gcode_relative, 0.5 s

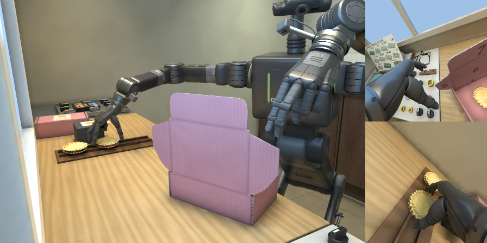R 477 -559 881, 0 0 -100, 94 -33 0, 96, tips 15 -11 123, 24 105 125, 6 105 125, -10 40 66, -21 39 60. L 599 187 1083, 7 -20 -98, -100 -2 -7, 96, tips 15 12 123, 24 -106 124, 7 -106 126, -10 -40 67, -22 -39 60. Base. Camera 1127 376 1223, -74 -62 -24, -64 77 -3

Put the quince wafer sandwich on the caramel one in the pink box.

T1 G91 G1 X0.1 Y0.0 Z-3.9 A0.1 B0.1 C0.0 S89.4
T1 M100 (thumb) 0.0 8.0 1.0
T1 M100 (index) 0.0 -7.6 0.7
T1 M100 (middle) 0.0 -4.8 0.0
T2 G91 G1 X-0.1 Y0.3 Z0.0 A0.0 B0.0 C0.0 S95.7
